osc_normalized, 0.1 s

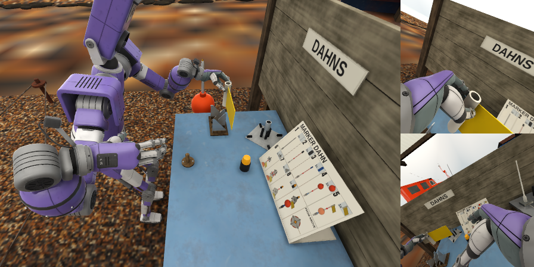R 262 -402 1281, 27 84 -47, 95 -31 0, 96, tips 15 -12 123, 21 106 124, 4 106 125, -13 107 122. L 562 73 1133, 62 -61 -49, -69 -72 1, 24, tips 16 -26 124, 22 -65 125, 5 -66 125, -10 -43 56. Base. Camera 408 -766 1658, 2 71 -71, 100 -4 -2

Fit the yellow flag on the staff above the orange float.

[0.000, 0.000, 0.000, 0.000, 0.000, 0.000, -1.00, 0.000, 0.000, 0.000, 0.000, 0.000, 0.000, 0.000, 0.000, 0.000, 0.000, 0.000, 0.000, 0.036, 0.133, 0.031, 0.000, 0.000, 0.000, 0.81, 0.000, 0.000, 0.000, 0.000, 0.000, 0.000, 0.000, 0.000, 0.000, 0.000, 0.000, 0.000, 0.000, 0.000, 0.000]
